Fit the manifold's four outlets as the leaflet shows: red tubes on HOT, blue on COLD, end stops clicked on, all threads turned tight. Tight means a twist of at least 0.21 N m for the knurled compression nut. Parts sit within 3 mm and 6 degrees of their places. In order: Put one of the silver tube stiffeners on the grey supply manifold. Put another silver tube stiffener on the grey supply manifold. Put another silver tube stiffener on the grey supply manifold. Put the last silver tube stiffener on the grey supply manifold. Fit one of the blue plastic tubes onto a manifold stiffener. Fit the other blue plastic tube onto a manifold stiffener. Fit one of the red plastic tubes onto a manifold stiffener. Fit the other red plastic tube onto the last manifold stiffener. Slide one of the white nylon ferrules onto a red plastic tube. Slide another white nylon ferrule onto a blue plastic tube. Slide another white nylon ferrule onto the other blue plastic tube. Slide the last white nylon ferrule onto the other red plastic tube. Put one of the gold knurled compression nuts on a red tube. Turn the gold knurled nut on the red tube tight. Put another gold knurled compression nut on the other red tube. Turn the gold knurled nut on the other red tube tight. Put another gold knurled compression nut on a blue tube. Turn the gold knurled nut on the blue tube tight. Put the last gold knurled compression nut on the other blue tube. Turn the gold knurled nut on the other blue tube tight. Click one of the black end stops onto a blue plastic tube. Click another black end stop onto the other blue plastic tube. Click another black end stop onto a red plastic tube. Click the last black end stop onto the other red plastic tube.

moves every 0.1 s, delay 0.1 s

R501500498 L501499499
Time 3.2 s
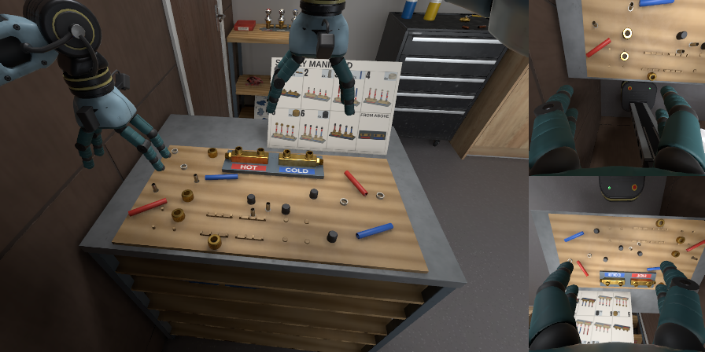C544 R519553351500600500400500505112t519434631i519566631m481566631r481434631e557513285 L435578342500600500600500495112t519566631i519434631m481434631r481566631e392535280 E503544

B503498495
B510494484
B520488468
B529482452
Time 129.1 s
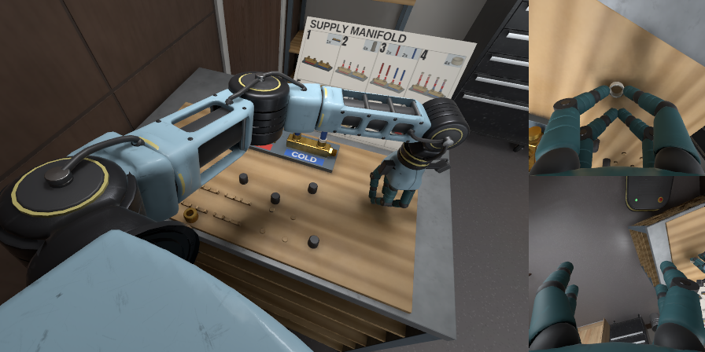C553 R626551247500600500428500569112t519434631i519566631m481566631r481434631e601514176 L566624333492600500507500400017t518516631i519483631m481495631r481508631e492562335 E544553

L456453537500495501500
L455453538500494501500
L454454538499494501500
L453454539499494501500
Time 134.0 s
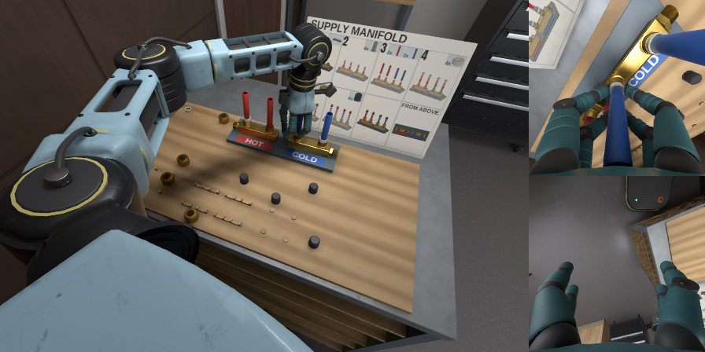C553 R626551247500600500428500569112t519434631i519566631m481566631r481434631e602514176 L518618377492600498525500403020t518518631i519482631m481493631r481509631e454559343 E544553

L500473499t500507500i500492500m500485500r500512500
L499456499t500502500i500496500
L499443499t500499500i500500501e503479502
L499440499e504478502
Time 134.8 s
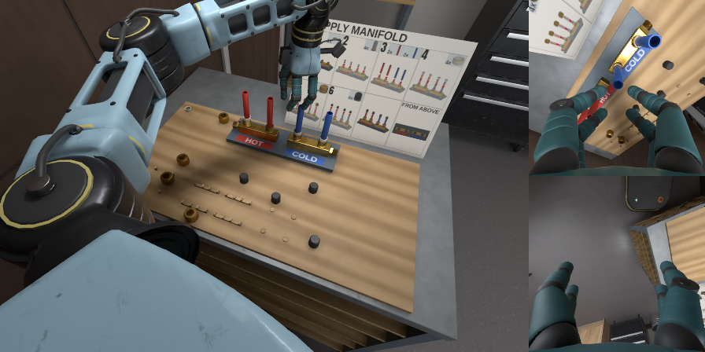C553 R626550247500600500428500569112t519434631i519566631m481566631r481434631e601514176 L517592378492600498526500403027t518522631i519478631m481479631r481521631e454550343 E544553

L446488525500486500500
L436494529500481501500
L431498531500477501500
L430504532500476501500
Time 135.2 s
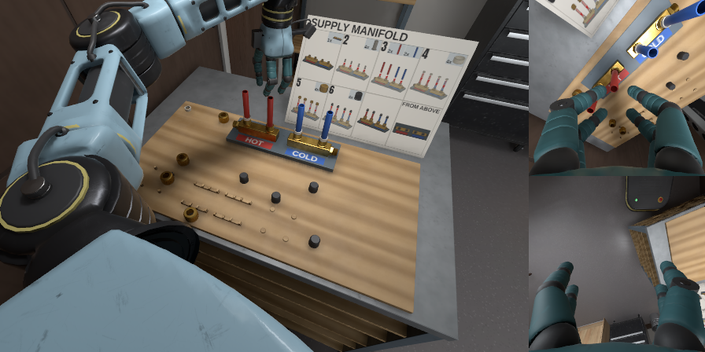C553 R626550247500600500428500569112t519434631i519566631m481566631r481434631e601514176 L501588385493600497540500408027t518522631i519479631m481478631r481521631e446548342 E544553

L431509532500475500500
L432516531500475500500
L434523530500475501500
L437531529500475501500
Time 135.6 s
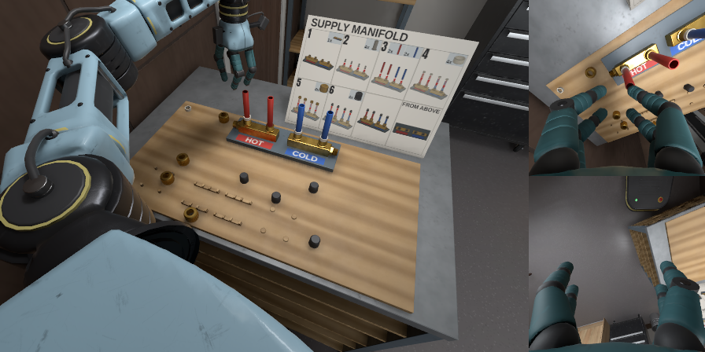C553 R626550247500600500428500569112t519434631i519566631m481566631r481434631e602514176 L479591396494600494563499422027t518522631i519479631m481478631r481522631e437549339 E544553

L442539527501475501500
L449548524501475501500
L457555520501476501500
L467558515501480501500
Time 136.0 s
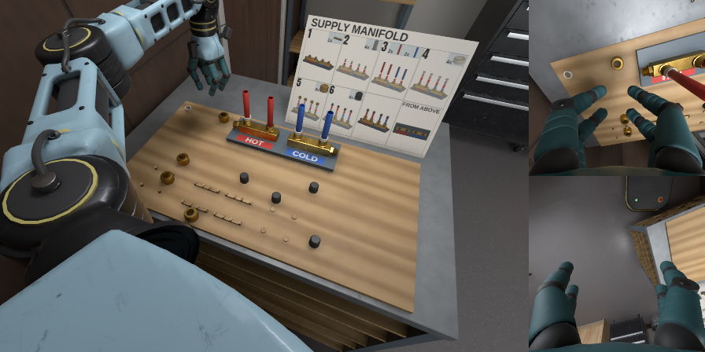C553 R626550247500600500428500569112t519434631i519566631m481566631r481434631e602514176 L460606405496600491584499445027t518522631i519479631m481478631r481522631e435552338 E544553

L476555510501485501500
L486546506502491501500
L493534503
L497521501
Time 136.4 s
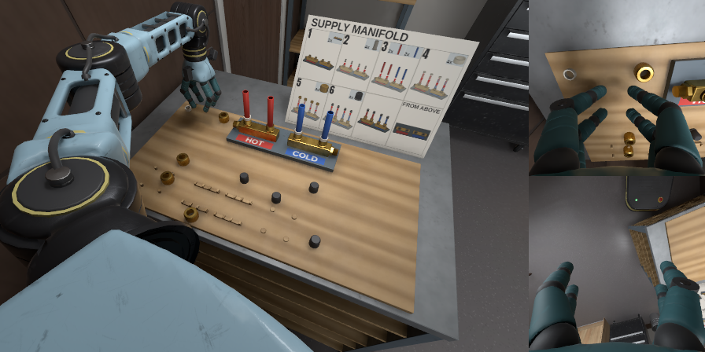C553 R626550247500600500428500569112t519434631i519566631m481566631r481434631e602514176 L454622408496600491590500457027t518522631i519479631m481478631r481522631e438557339 E544553

L499510499501499500500
hold
hold
hold
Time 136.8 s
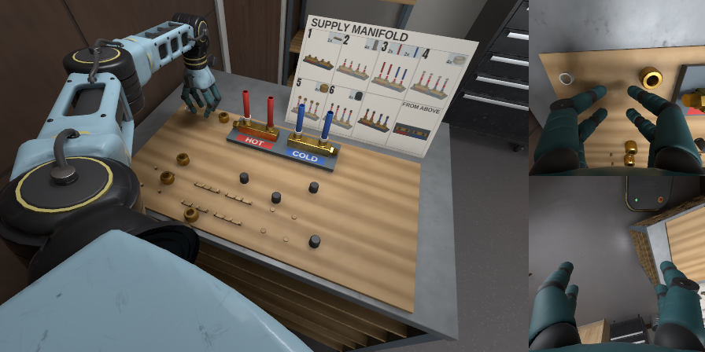C553 R626550247500600500428500569112t519434631i519566631m481566631r481434631e602514176 L453625408496600492591500458027t518522631i519479631m481478631r481522631e438558339 E544553

L500499499
hold
B499504500
B495515500
B491530500
B488540500
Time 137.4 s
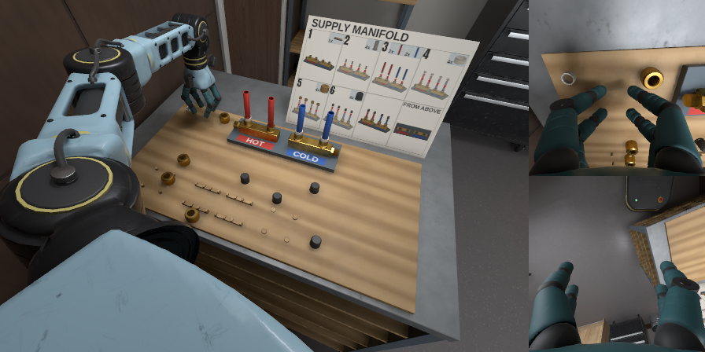C553 R626551247499600500428499569112t519434631i519566631m481566631r481434631e597514178 L452624409495600492591501458027t518522631i519479631m481478631r481522631e434558341 E544553

B487542500
B489535500
B493522500
hold
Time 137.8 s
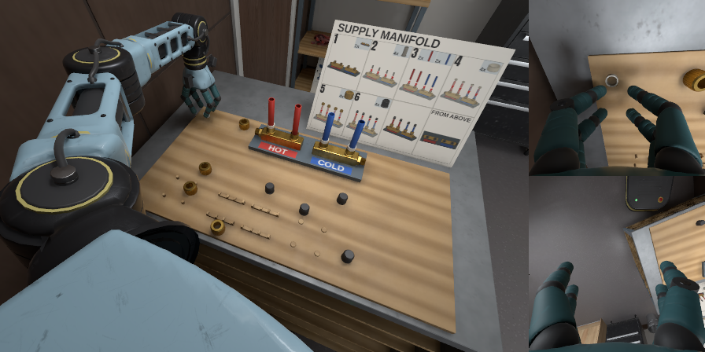C553 R626549246501600499428501569112t519434631i519566631m481566631r481434631e604514175 L454626408497600492591499458027t518522631i519479631m481478631r481522631e440558338 E544553

hold
hold
hold
hold
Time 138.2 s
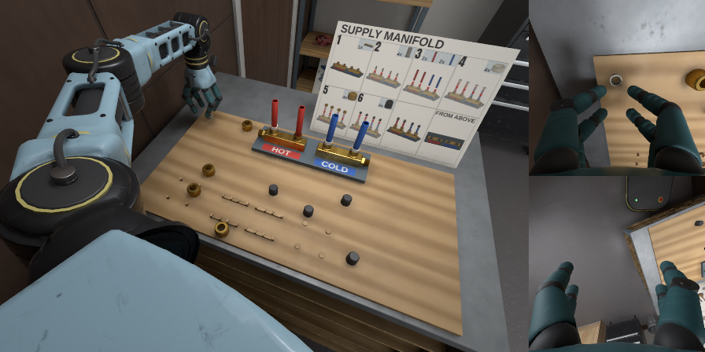C553 R626550247499600500428500569112t519434631i519566631m481566631r481434631e600514177 L453624409496600492591501458027t518522631i519479631m481478631r481522631e437558340 E544553

hold
hold
hold
hold
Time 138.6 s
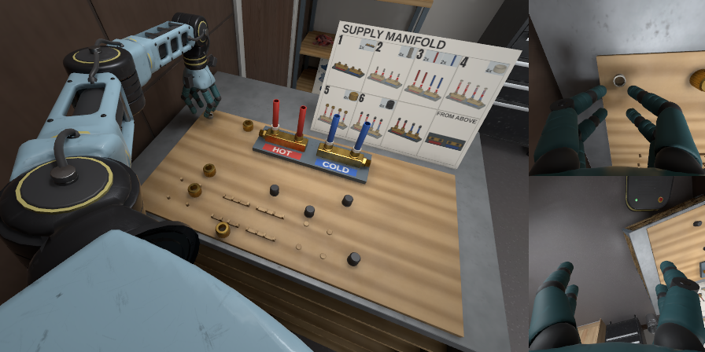C553 R626549247500600500428500569112t519434631i519566631m481566631r481434631e602514176 L454625408496600492591500458027t518522631i519479631m481478631r481522631e439558339 E544553

hold
hold
hold
hold
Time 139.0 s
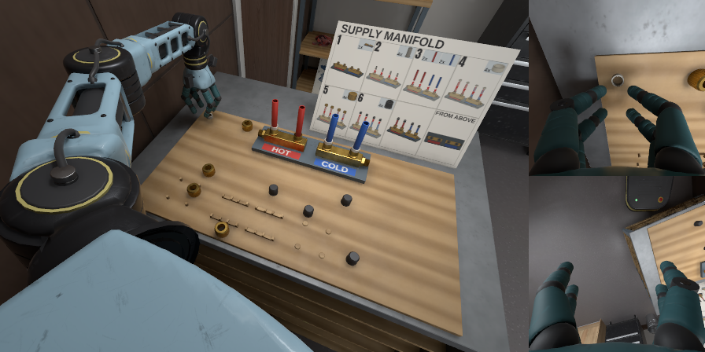C553 R626550247500600500428500569112t519434631i519566631m481566631r481434631e602514176 L453625409496600492591500458027t518522631i519479631m481478631r481522631e438558339 E544553

L501506498
L502512497
L501518498
L500520498
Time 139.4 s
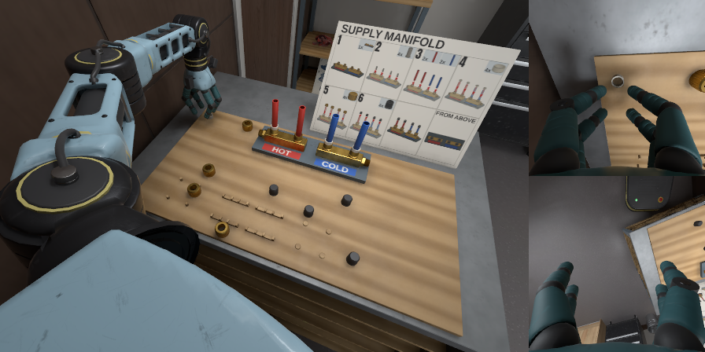C553 R626550247500600500428500569112t519434631i519566631m481566631r481434631e602514176 L454627408496600492591500458027t518522631i519479631m481478631r481522631e439559339 E544553

L500517499
L500512498
L500506499
hold
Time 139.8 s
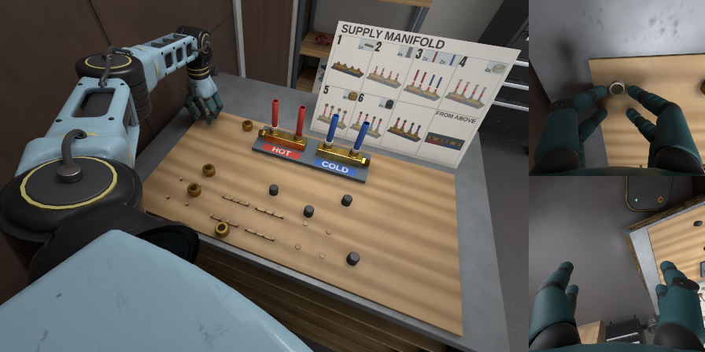C553 R626550247500600500428500569112t519434631i519566631m481566631r481434631e602514176 L454633408496600492591500458027t518522631i519479631m481478631r481522631e440561339 E544553

hold
hold
hold
Lt500494500i500505500m500506500r500495500
hold
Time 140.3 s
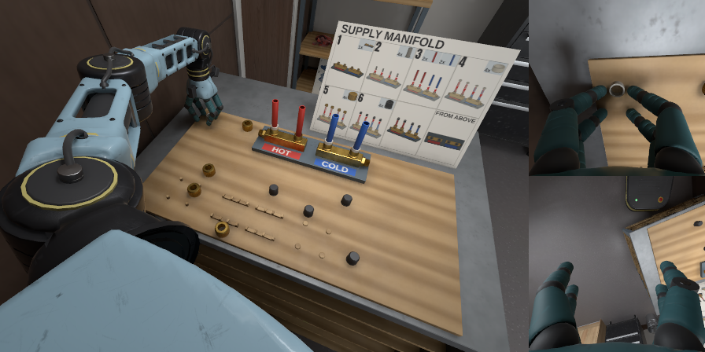C553 R626550247500600500428500569112t519434631i519566631m481566631r481434631e602514177 L454633409496600492591500458027t518521631i519479631m481479631r481521631e440561340 E544553

Li500505500m500506500r500495500
Lt500494500i500505500m500506500r500495500
Lt500494500i500506500m500506500r500495500
Lt500499499i500501500m500506500r500495500
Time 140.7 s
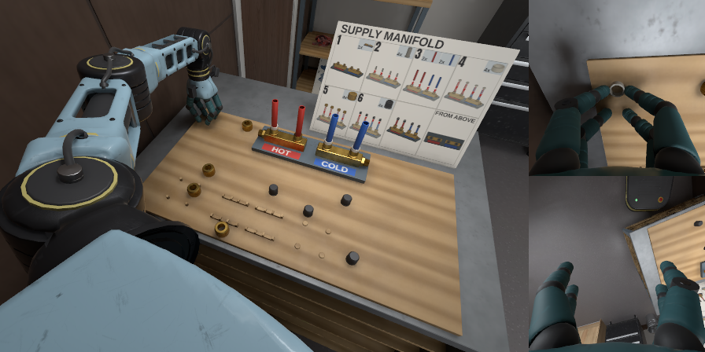C553 R626550247500600500428500569112t519434631i519566631m481566631r481434631e601514177 L454632409497600492591500457018t518517632i519483632m481486631r481515631e440561340 E544553

L498502499i500500499m500506500r500495500
Lm500506500r500495500
Lm500506500r500495500
Lt500499500r500495500
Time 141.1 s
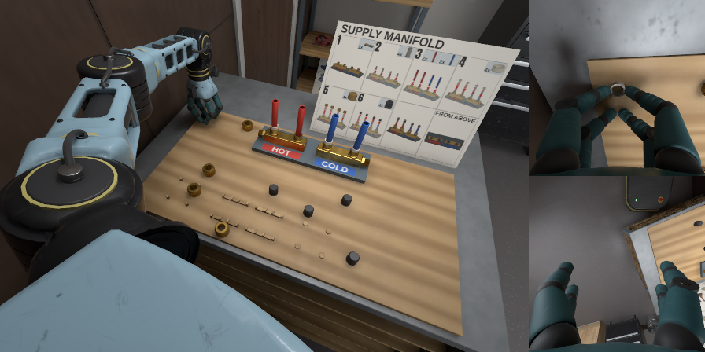C553 R626550247500600500428500569112t519434631i519566631m481566631r481434631e602514177 L454633409497600492591500458018t518518631i519483631m481494632r481509631e440561340 E544553

Li500502500m500502499r500498499
Lt500496499i500505499m500505497r500495498
L499495498
L500486498i500506499m500505498r500495498
L503470497i500505498m500505498
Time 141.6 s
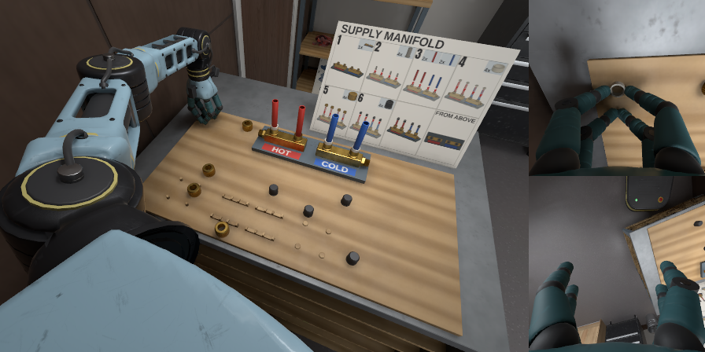C553 R626550247500600500428500569112t519434631i519566631m481566631r481434631e602514176 L454632408496600492591500458017t518517631i519484631m481495631r481508631e439561339 E544553

L507454494500501500500
L513442490500502500500
L521436486500504500500
L529435481500505500500
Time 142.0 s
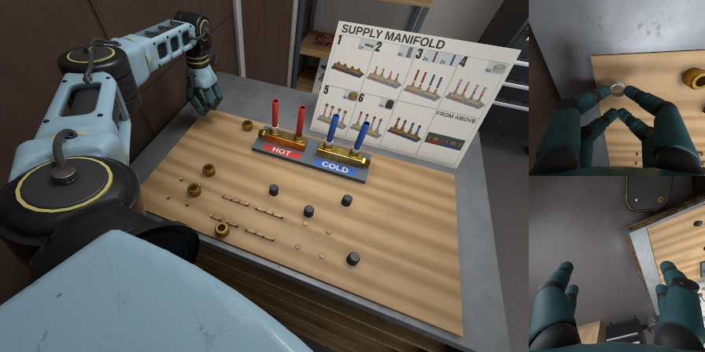C553 R626550247500600500428500569112t519434631i519566631m481566631r481434631e602514176 L456621407496600492590500457016t518517631i519484631m481495631r481508631e436557338 E544553

L537438477499505500500
L544444473499505500500
L550451469499506500500
L556459466499506500500
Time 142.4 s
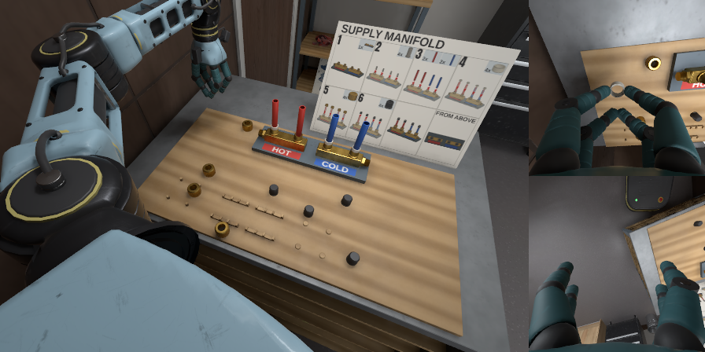C553 R626550247500600500428500569112t519434631i519566631m481566631r481434631e602514176 L468600400496600493587500452016t518517631i519484631m481495631r481508631e433551337 E544553

L560467463499506500500
L563474462499506500500
L565481460499505500500
L566488460499505500500e529496508
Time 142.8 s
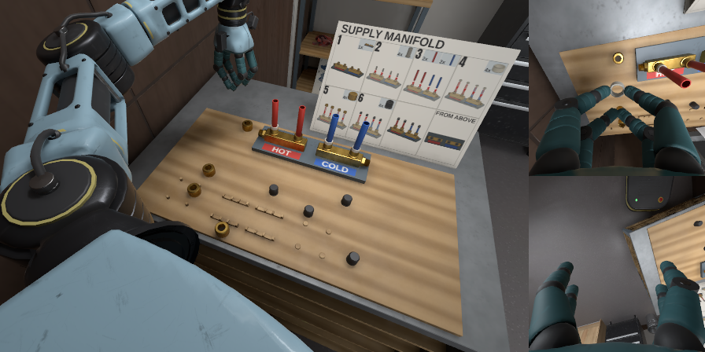C553 R626550247500600500428500569112t519434631i519566631m481566631r481434631e602514177 L484590391495600493585501447016t518517631i519484631m481495631r481508631e436550339 E544553

L566493460499505500500
L563499461499505499500
L558503464499504499500
L548506470500503499500
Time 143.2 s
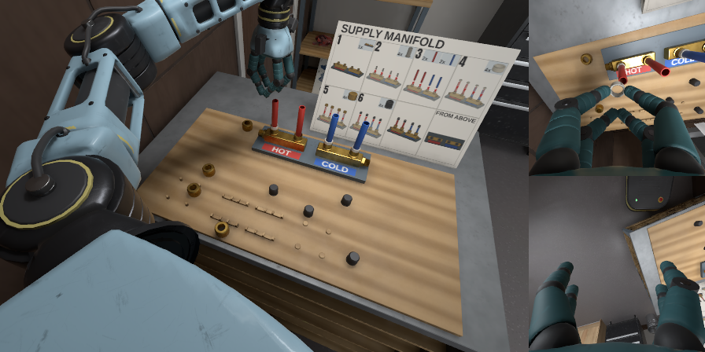C553 R626550247500600500428500569112t519434631i519566631m481566631r481434631e601514176 L505587379494600493582501442016t518517631i519484631m481495631r481508631e445549342 E544553

L535508478
L522508486
hold
L504503496
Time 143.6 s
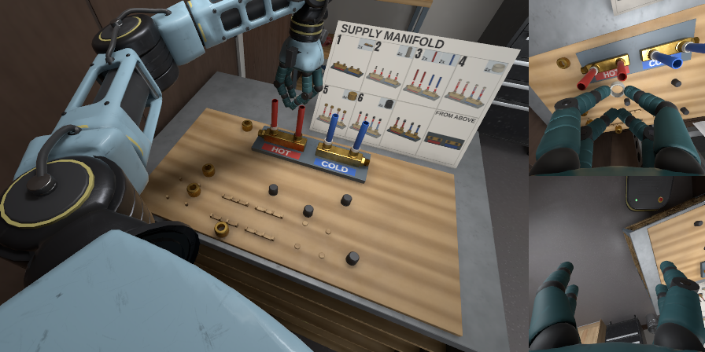C553 R626550247500600500428500569112t519434631i519566631m481566631r481434631e601514176 L518590371494600494580501440016t518517631i519484631m481495631r481508631e453550343 E544553

hold
hold
hold
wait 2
L500501501
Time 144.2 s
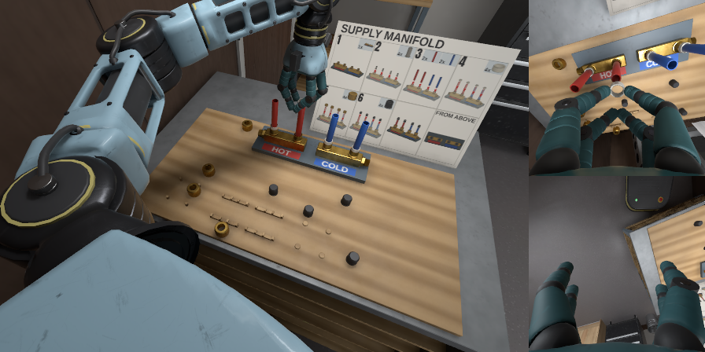C553 R626550247500600500428500569112t519434631i519566631m481566631r481434631e601514176 L519591371495600493580500440016t518517631i519484631m481495631r481508631e453550343 E544553

L501502503
L502503505
L502504505
L501505503
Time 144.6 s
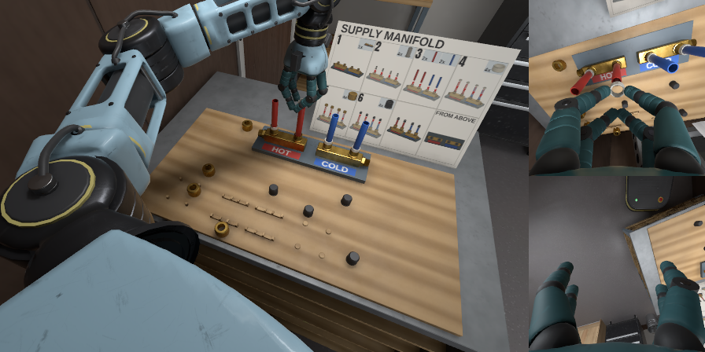C553 R626550247500600500428500569112t519434631i519566631m481566631r481434631e601514176 L520591372495600493580500440016t518517631i519484631m481495631r481508631e454550343 E544553

L500506501
L499506500
L499506499
L499505499
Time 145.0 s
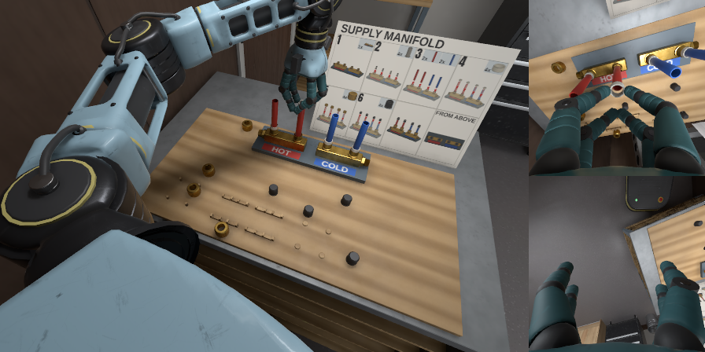C553 R626550247500600500428500569112t519434631i519566631m481566631r481434631e601514176 L520594373495600493580500440016t518517631i519484631m481495631r481508631e454551343 E544553

L499505499
L499506499
L499509499
L499517499
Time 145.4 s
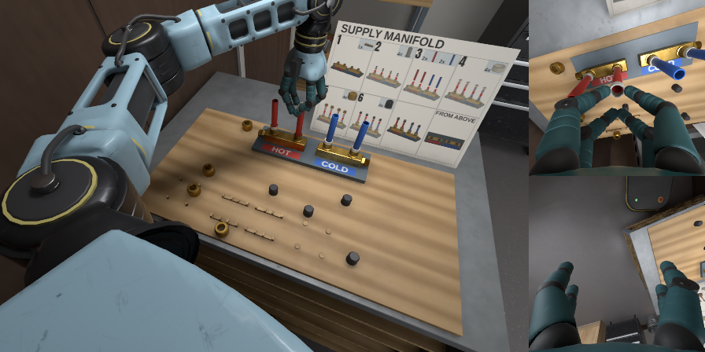C553 R626550247500600500428500569112t519434631i519566631m481566631r481434631e601514176 L520595373495600493580500440016t518517631i519484631m481495631r481508631e454552343 E544553

L499526499
L499533499
L500537499
L500537499
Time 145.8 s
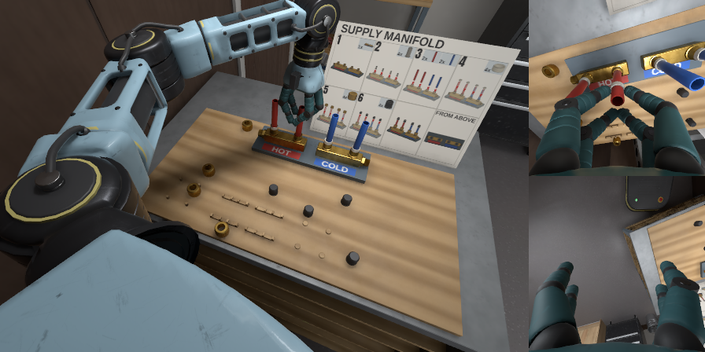C553 R626550247500600500428500569112t519434631i519566631m481566631r481434631e601514176 L520603373495600493580500440016t518517631i519484631m481495631r481508631e454554343 E544553

L499536499
L499528499
L499519499
L499510499
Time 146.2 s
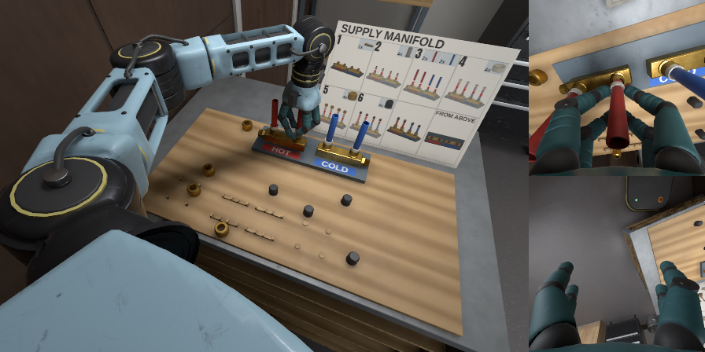C553 R626550247500600500428500569112t519434631i519566631m481566631r481434631e601514176 L520615373495600493580500440016t518517631i519484631m481495631r481508631e454558342 E544553

L499505499
hold
L499501499
hold
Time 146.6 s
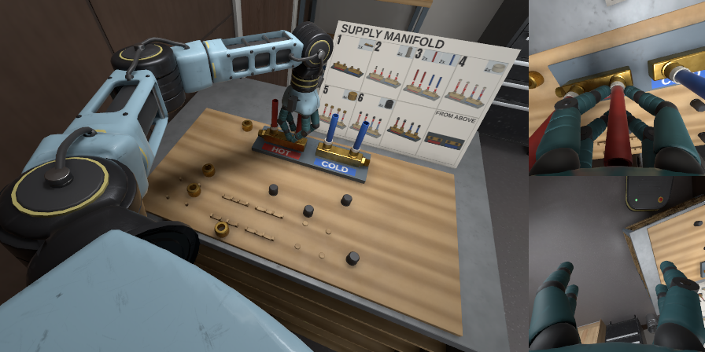C553 R626550247500600500428500569112t519434631i519566631m481566631r481434631e601514176 L520616373495600493580500440016t518517631i519484631m481495631r481508631e454559342 E544553

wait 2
Lt500498499i500502499m500503499r500498499
Lt499500500i500499500m500501500r500499500
L500499499500501500500t500502500i500498500m500498500r500502500
L500497499t500505500i500496500m500496500r500504500
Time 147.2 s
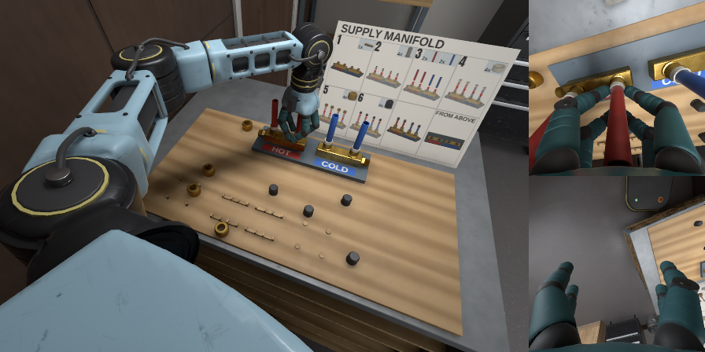C553 R626550247500600500428500569112t519434631i519566631m481566631r481434631e601514176 L520616373495600493580500440018t518517631i519483631m481494632r481508631e453559342 E544553

L499488499t501508500i500493500m500487500r500513500
L499476499500500500500t500504500i500495500m500485500
L499459499t501500500i500499500
L499446499t500498500
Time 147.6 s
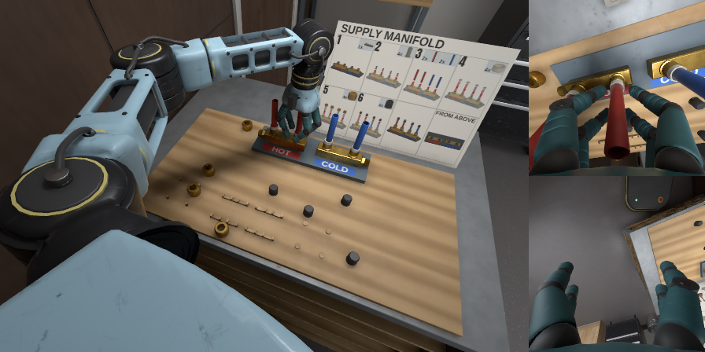C553 R626550247500600500428500569112t519434631i519566631m481566631r481434631e601514176 L520612372495600493579500439030t518524631i519477631m481482632r481519632e453557343 E544553

L499442499
L499445500
L494455503500499500500
L487464509500498500500
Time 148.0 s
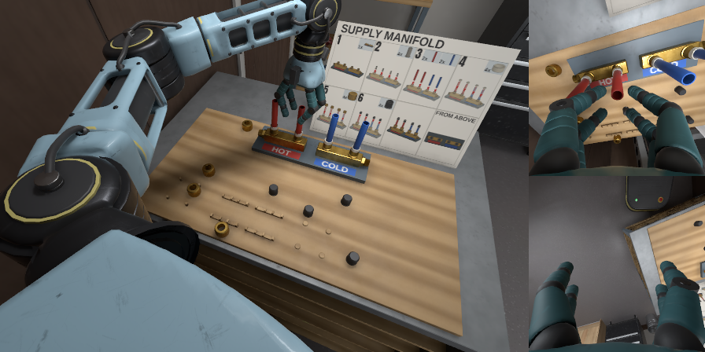C553 R626550247500600500428500569112t519434631i519566631m481566631r481434631e601514176 L520595373495600494580500440027t519522631i519478631m481478631r481521632e454552343 E544553

L474472519500493500500e492486499
L462478529501488500500
L453487536501482499500
L448498539502479499500
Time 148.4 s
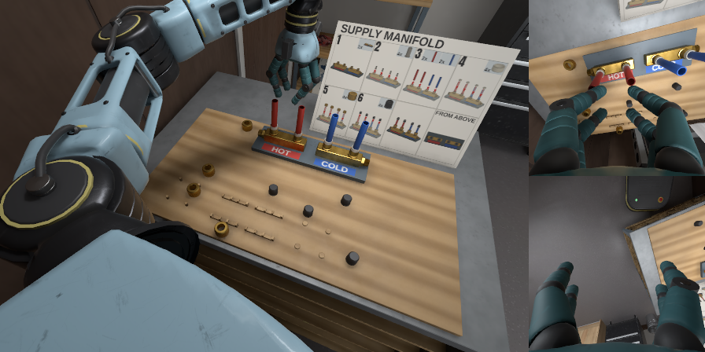C553 R626550247500600500428500569112t519434631i519566631m481566631r481434631e601514176 L512586379496600494584500446027t519522631i519479631m481478631r481521632e450548342 E544553

L449514539503477499500
L452528536503477499500
L459543531503476500500
L466553525503476500500
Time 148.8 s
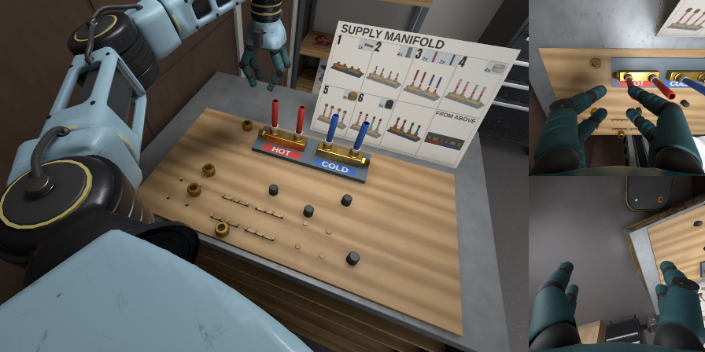C553 R626550247500600500428500569112t519434631i519566631m481566631r481434631e602514176 L497591391499600495595499468027t519522631i519479631m481478631r481521632e443550341 E544553

L474561519504476500500
L480565513504477500500
L486562508504480500500
L491555505503485500500
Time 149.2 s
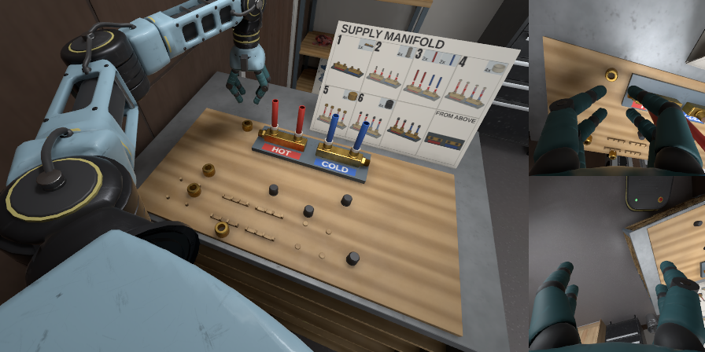C553 R626550247500600500428500569112t519434631i519566631m481566631r481434631e602514176 L489607398500600497600500491027t519522631i519479631m481478631r481521632e440554340 E544553

L495544502502490500500
L497533500
L499520499
hold
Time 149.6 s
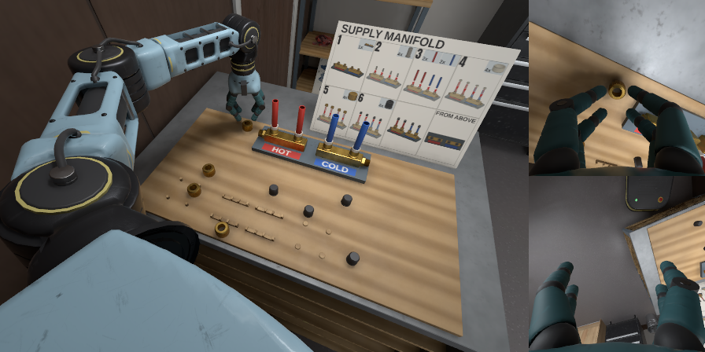C553 R626550247500600500428500569112t519434631i519566631m481566631r481434631e602514176 L487623399500600499600500505027t519522631i519479631m481478631r481521632e440559339 E544553

hold
hold
hold
hold
